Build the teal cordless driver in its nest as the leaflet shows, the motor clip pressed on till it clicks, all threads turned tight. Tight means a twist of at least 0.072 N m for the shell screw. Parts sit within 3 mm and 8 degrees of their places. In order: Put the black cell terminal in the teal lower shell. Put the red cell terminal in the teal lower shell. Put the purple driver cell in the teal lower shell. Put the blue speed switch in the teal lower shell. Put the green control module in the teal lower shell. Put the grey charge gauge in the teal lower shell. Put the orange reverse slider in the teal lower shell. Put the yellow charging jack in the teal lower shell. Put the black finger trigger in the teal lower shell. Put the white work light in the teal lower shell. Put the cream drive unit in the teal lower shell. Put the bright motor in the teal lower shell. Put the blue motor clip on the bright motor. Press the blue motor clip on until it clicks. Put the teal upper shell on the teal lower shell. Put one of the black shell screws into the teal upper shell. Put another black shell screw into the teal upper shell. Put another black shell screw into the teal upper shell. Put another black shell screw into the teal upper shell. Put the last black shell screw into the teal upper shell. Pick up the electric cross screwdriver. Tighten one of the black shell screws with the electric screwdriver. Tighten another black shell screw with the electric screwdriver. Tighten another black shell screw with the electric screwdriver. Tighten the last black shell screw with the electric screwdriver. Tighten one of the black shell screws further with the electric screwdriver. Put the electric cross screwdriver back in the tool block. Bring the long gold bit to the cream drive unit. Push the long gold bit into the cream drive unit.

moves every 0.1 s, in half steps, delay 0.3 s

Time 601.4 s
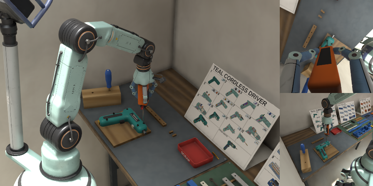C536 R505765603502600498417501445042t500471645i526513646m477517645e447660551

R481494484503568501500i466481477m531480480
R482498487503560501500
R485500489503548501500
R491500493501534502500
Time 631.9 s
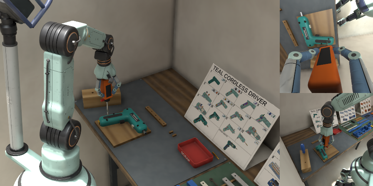C536 R463762610502600501401502516042t500470646i526512646m477517645e434656538

R502502499
R501506497501500502500
R502510495
R502512495501500502500
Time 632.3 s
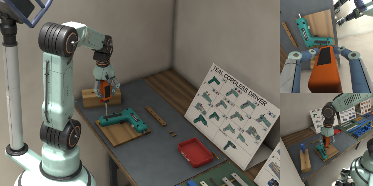C536 R463762609502600501402502518042t500470646i526512646m477517645e434656537

R500512496
R499510498
R500506500
R500504500
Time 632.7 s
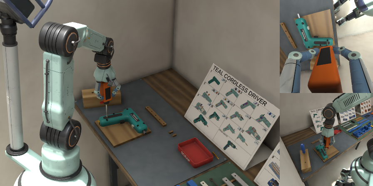C536 R463764608501600501402501518042t500470646i526512646m477517645e434656538

hold
hold
hold
hold
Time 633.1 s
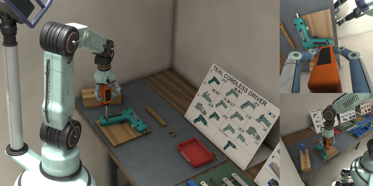C536 R463766608501600502402501518042t500470646i526512646m478517645e435656539

R500502500
R500506500
R500506500
hold
Ri466481478m528478480
hold
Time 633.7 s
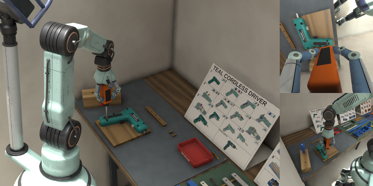C536 R463767608501600502402501518042t500470646i526512646m478517645e435656539

hold
hold
R500504500
R500498500
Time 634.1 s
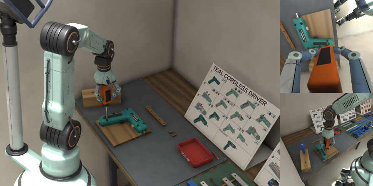C536 R463767608501600501402501518042t500470646i526512646m478517645e435656539

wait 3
Ri465482478m527477481
R500500500
R500502500
R500504500
hold
hold
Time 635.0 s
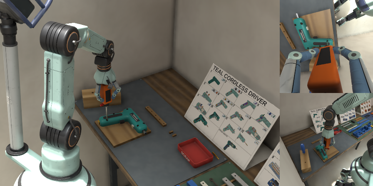C536 R463767608501600501402501518042t500470646i526512646m478517645e435656539

R500506500500502500500
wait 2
R500498500500500500500i464483477m526476481
hold
Ri462486477m523473482
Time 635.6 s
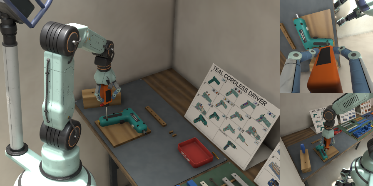C536 R463767607501600501402501518042t500470646i527511646m479518644e435656539

hold
Ri459488477m520471482
hold
Ri459488476m520471482
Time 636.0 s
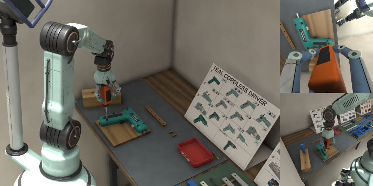C536 R463767608502600501401501517042t500471646i530509646m483520644e435656539

R501500502500496500500
R501498502500484500500
R501498502500474500500i462485477
R501498502500470500500i464484478m526474481
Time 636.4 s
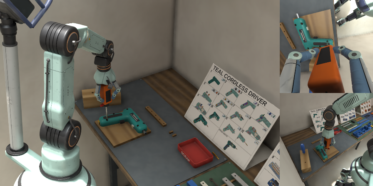C536 R463767607502600501402501517042t500470646i528511646m480518644e435656539

R500498500500476500500i467483479
Ri470481480m531478480
hold
Ri472479480m533480479
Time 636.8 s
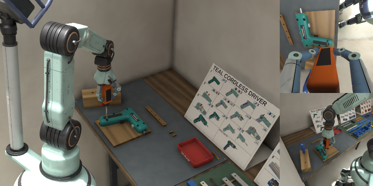C536 R463767608501600501400501500042t500470646i522515645m473514645e435656539

hold
Ri472478480m534480479
hold
hold
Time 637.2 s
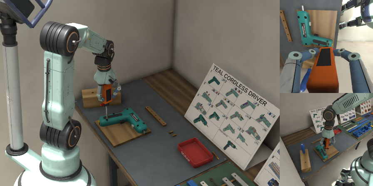C536 R463767608501600502400501495042t500470646i521515645m473514645e435656539

Ri472478480m534480478
R500498500500498500500
R500496500500496500500
R500492500
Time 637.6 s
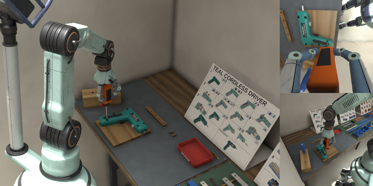C536 R463767608501600502400501495042t500470646i522514646m474515645e435656539

R500492500500498500500m532480479
R500494500
R500496500
hold
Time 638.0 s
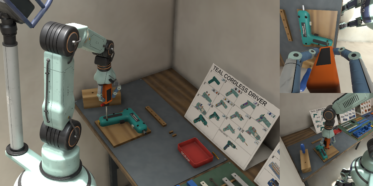C536 R463766608501600502400501493042t500470646i524513646m476516645e435656539

Ri468479479m530479480
hold
R500496500
R500490500
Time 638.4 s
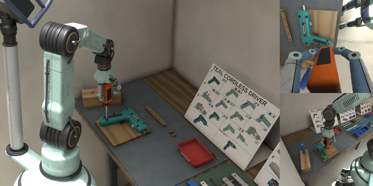C536 R463766608501600502400501493042t500470646i525512646m477517644e435656538

R497484503500496500500
R494478511500492500500
R484476532500480500500
R469476559498464501500
R456478585498450501500
